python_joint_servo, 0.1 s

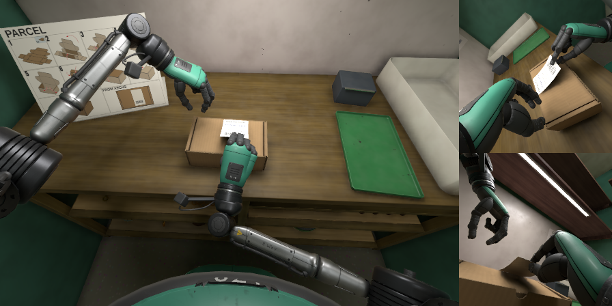R joints 18 15 -70 95 -91 -81 110, 454 12 123, 95 -4 -31, 29 -22 93, 0, tips 15 42 123, 17 50 125, 7 45 62, -10 42 56, -22 42 51. L joints 57 30 -40 74 84 -86 -61, 544 123 144, 1 -3 -100, -2 100 -3, 24, tips 15 -27 124, 23 -66 126, 6 -66 125, -10 -40 66, -21 -39 60. Torso joints 294. Base. Head 3 50. Camera 108 4 539, 58 4 -82, 6 -100 0
right.servo_j([0.314, 0.263, -1.227, 1.657, -1.592, -1.410, 1.915])
right.gripper.move(0.000)
right.move_thumb(0.015, 0.042, 0.123)
right.move_index(0.017, 0.050, 0.125)
right.move_middle(0.007, 0.045, 0.062)
right.move_ring(-0.010, 0.042, 0.056)
right.move_little(-0.022, 0.042, 0.051)
left.servo_j([0.988, 0.515, -0.700, 1.293, 1.471, -1.500, -1.070])
left.gripper.move(0.024)
left.move_thumb(0.015, -0.027, 0.124)
left.move_index(0.023, -0.066, 0.126)
left.move_middle(0.006, -0.066, 0.125)
left.move_ring(-0.010, -0.040, 0.066)
left.move_little(-0.021, -0.039, 0.060)
torso.move(0.294)
base.move(0.000, 0.000, 0.000)
head.move(0.056, 0.879)

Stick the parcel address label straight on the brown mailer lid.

right.servo_j([0.306, 0.257, -1.237, 1.625, -1.606, -1.421, 1.943])
right.move_thumb(0.020, 0.067, 0.111)
right.move_index(0.023, 0.024, 0.111)
right.move_ring(-0.010, 0.043, 0.056)
right.move_little(-0.021, 0.042, 0.051)
